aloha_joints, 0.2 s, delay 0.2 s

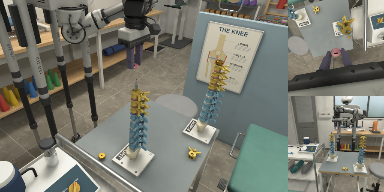R joints -45 113 73 106 64 98 -66, 667 -105 1125, 1 0 -100, -1 -100 0, 32. Torso joints 651. Base. Camera 1026 -607 1407, -44 71 -56, 83 56 5
[-0.783, 1.969, 1.279, 1.851, 1.109, 1.715, -1.152, 0.29, 0.651, 0.000, 0.000, 0.000]

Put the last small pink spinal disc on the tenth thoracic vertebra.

[-0.739, 1.971, 1.304, 1.802, 1.121, 1.715, -1.141, 0.24, 0.651, 0.000, 0.000, 0.000]
